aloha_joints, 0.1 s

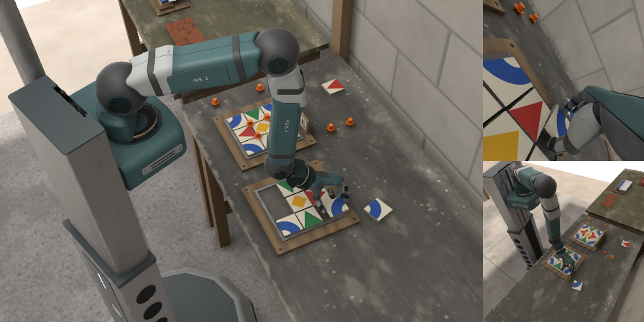R joints 39 73 114 -54 -26, 430 -306 31, 1 -35 -94, 94 -32 13, 34, tips 15 13 124, 15 79 126, 6 45 63. Torso joints 846. Base. Camera -341 -928 1340, 40 53 -75, 74 -67 -7
[0.687, 1.274, 1.982, -0.950, -0.452, 0.35, 0.015, 0.013, 0.124, 0.015, 0.079, 0.126, 0.006, 0.045, 0.063, 0.846, 0.000, 0.000, 0.000]

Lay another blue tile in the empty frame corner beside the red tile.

[0.687, 1.274, 1.981, -0.948, -0.452, 0.20, 0.015, 0.014, 0.124, 0.015, 0.078, 0.126, 0.006, 0.045, 0.063, 0.846, 0.000, 0.000, 0.000]
